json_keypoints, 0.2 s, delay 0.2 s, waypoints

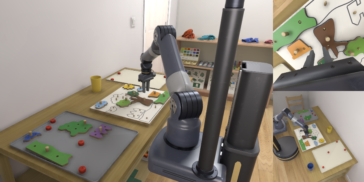R 417 -430 907, -1 0 -100, 28 96 0, 29. Base. Camera -74 774 1449, 39 -83 -39, -90 -43 1
{"arm": {"points": [417.6, -430.4, 1027.5, 409.8, -454.2, 907.5, 423.7, -406.7, 907.4]}, "base": [0.0, 0.0, 0.000]}

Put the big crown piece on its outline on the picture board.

{"arm": {"points": [464.6, -313.6, 1027.7, 450.0, -333.4, 907.7, 478.0, -292.7, 907.7]}, "base": [-0.1, 0.1, 0.000]}
